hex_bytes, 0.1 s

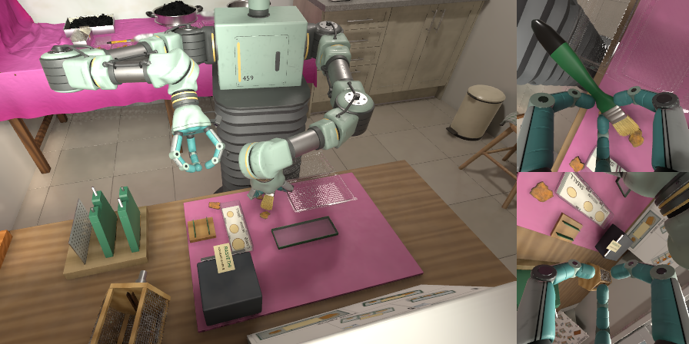R -131 487 541, 21 74 -64, 32 -67 -67, 27, tips 0 -21 133, 19 11 132, -19 10 133. L 39 633 642, 13 84 53, 93 8 -36, 30, tips 0 25 132, 17 -11 130, -21 -12 131. Base. Camera 688, 1 67 74, 100 -1 0

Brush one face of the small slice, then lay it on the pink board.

7FC7FF801800800800CEF8008008008008008008008008007C3807817800800800E48800800800800800800800800800800800800
